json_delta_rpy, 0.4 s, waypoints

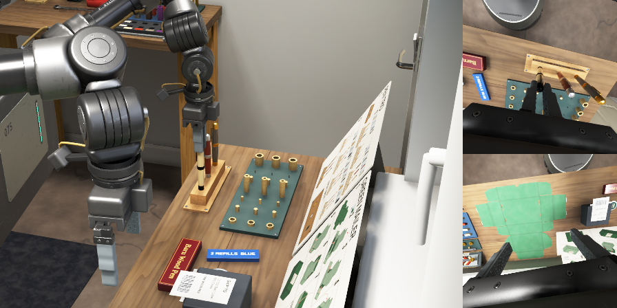R 458 -425 383, 0 0 -100, 0 100 0, 110. L 438 277 160, 1 0 -100, 12 99 0, 13. Base. Camera 726 -1231 1022, -12 86 -50, 99 14 1

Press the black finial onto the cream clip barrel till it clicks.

{"right": {"position": {"x": 0.1, "y": 0.2, "z": 0.4}}, "left": {"position": {"x": -1.9, "y": -1.0, "z": -2.1}, "rotation": {"roll": -0.3, "pitch": 0.5, "yaw": 0.0}, "grip": 0.21}}
